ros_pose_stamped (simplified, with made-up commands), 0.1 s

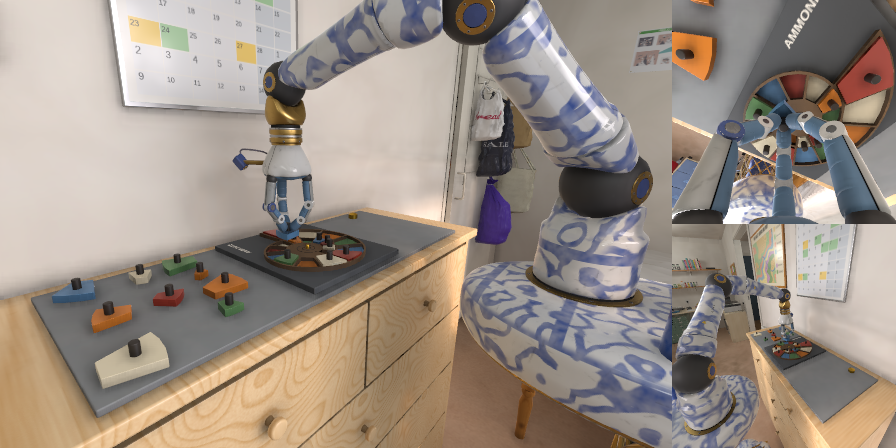R 514 243 91, 0 0 -100, 7 -100 0, 7, tips 0 -12 146, 10 5 146, -9 5 147. Base. Camera 26 662 266, 63 -73 -27, -75 -66 2
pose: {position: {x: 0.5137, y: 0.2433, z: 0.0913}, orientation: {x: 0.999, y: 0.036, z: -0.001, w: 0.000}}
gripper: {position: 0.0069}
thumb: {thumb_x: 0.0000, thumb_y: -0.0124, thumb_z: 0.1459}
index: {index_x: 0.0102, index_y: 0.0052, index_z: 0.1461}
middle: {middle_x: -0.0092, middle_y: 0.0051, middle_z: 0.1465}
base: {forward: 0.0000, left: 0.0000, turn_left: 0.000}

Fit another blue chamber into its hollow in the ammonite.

pose: {position: {x: 0.5184, y: 0.2644, z: 0.0834}, orientation: {x: 0.998, y: -0.059, z: 0.000, w: -0.003}}
gripper: {position: 0.0000}
thumb: {thumb_x: 0.0000, thumb_y: -0.0051, thumb_z: 0.1424}
index: {index_x: 0.0007, index_y: -0.0001, index_z: 0.1407}
middle: {middle_x: 0.0010, middle_y: -0.0009, middle_z: 0.1409}
base: {forward: -0.0001, left: 0.0001, turn_left: 0.000}
